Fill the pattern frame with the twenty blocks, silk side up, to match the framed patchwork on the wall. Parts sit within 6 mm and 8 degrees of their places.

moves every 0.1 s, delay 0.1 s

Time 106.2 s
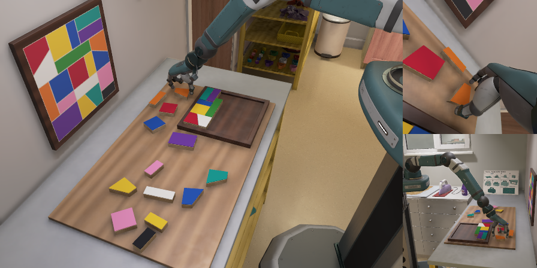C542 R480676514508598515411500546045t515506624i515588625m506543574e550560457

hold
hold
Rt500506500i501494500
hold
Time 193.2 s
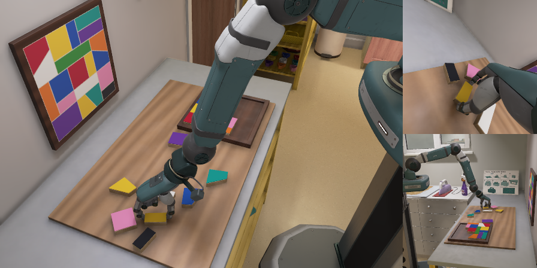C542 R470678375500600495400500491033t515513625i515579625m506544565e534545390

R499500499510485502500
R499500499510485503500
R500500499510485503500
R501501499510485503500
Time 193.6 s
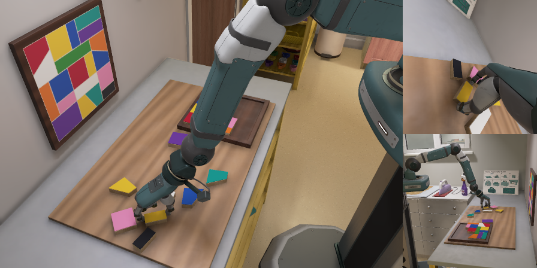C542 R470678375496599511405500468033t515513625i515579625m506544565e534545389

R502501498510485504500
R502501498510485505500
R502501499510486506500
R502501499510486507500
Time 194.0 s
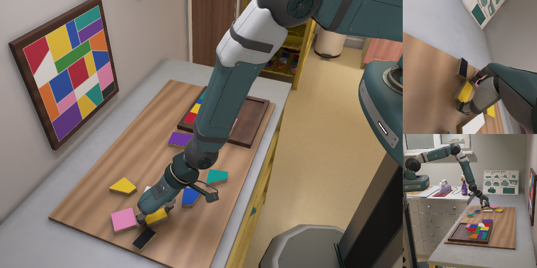C542 R470678375485596524415500448033t515513625i515579625m506544565e534545387

R502501499510487507500
R502501499509488507500
R502501499507491505500t501507499
R501500499504495503500
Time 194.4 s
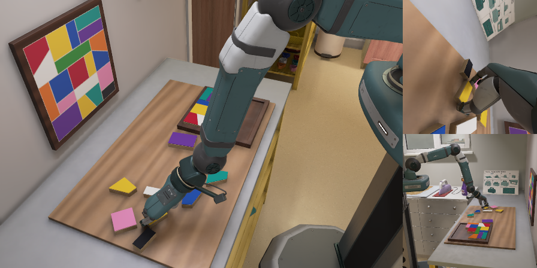C542 R470678375470590533426500433033t515513625i515579625m506544565e534546386

R501494500502498502500
R502486502
R505480510500502500500
R510479522499505499500
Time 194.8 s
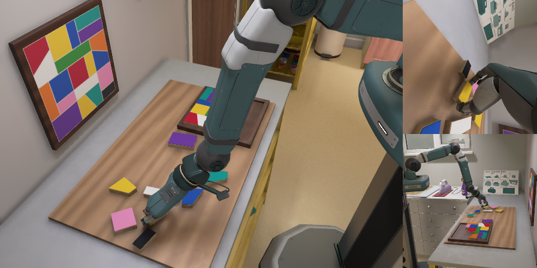C542 R471674375467588534428500430033t515513624i515579625m506544565e535544386

R519484538498509499500
R525490551498512499500
R527493557498513499500
R528495559499514498500
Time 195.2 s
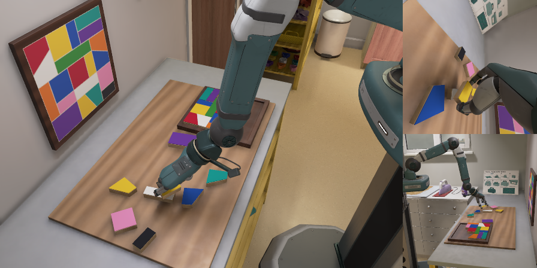C542 R480668393473589536419499442033t515513624i515579625m506544565e537535394

R528496559499515498500
R528496559498516499500
R529497560498517499500
R529497561499517499500
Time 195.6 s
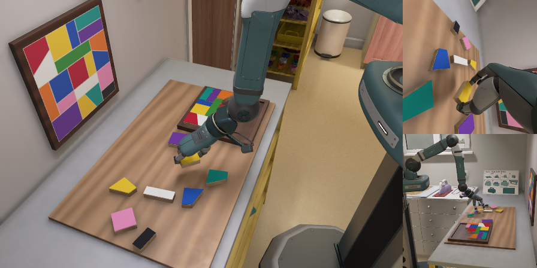C542 R493666418483591538408499462033t515513624i515579625m506544565e539530408

R528498561499517499500
R529499560498518499500
R529500560498518500500
R529500561499518500500
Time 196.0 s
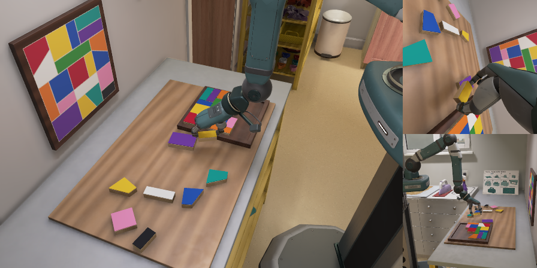C542 R505665443494592538401499487033t515513624i515579625m506544565e544528425

R529501561498518499500
R530502561498518500500
R529503560499518500500
R528504558498517500500
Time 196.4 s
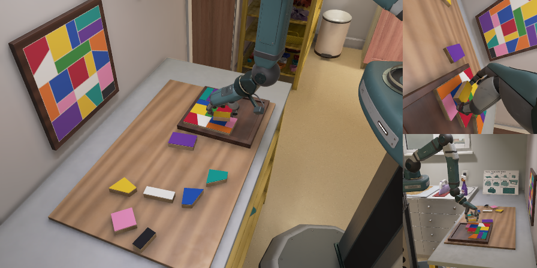C542 R518666468505593535401499514033t515513624i515579625m506544565e551528441

R525504550499514500500
R521504541499511500500
R515504529499508500500
R510504518500505500500
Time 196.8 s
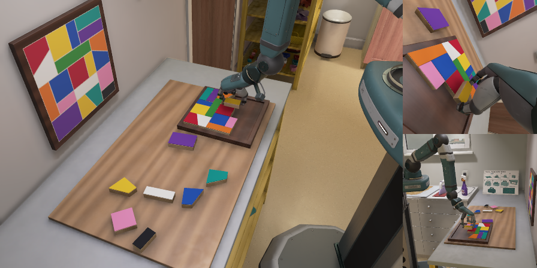C542 R527668487511594531406500534033t515513624i515579625m506544565e559530454

R505502510
hold
hold
hold
R501502500
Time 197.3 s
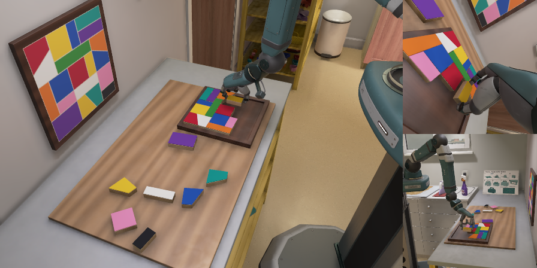C542 R529669491512594531407500536033t515513624i515579625m506544565e561531456

R501504501501499500500
R501507501
R501509500501499500500
R500511499
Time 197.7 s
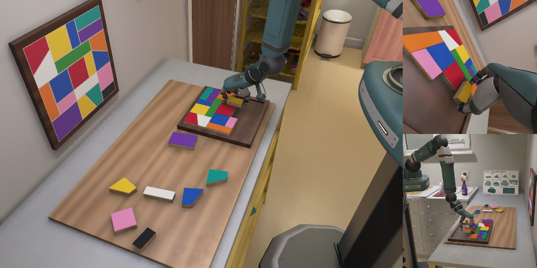C542 R529671491512594533407500536033t515513624i515579625m506544565e561533457

R499511498
R499508498
R500505499t501505500i500495500
R500502500t500502500i500498500
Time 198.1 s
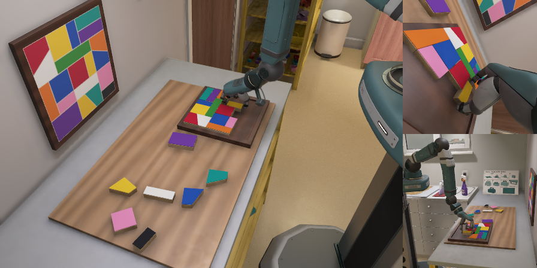C542 R529675490512594533406500535033t515513624i515579625m506544565e559537458

Rt500499500i500501500
Rt500497500i500503500
Rt500496500i500504500
hold
